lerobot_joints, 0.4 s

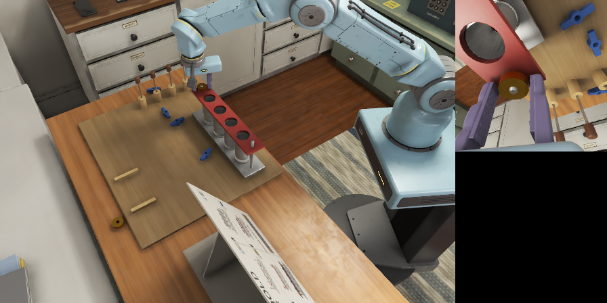R joints 7 53 -16 67 -6 73 37, 683 -171 996, 0 0 -100, 99 15 0, 36. Torso joints 580. Camera 640 693 1703, -4 -64 -76, -100 7 -2
{"j1.pos": 7.4, "j2.pos": 52.9, "j3.pos": -16.0, "j4.pos": 67.0, "j5.pos": -5.7, "j6.pos": 72.6, "j7.pos": 37.0, "grip.pos": 50, "t1.pos": 580.3}

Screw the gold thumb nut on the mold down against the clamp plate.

{"j1.pos": 12.8, "j2.pos": 50.2, "j3.pos": -3.0, "j4.pos": 71.1, "j5.pos": -16.1, "j6.pos": 68.4, "j7.pos": -6.0, "grip.pos": 50, "t1.pos": 580.3}
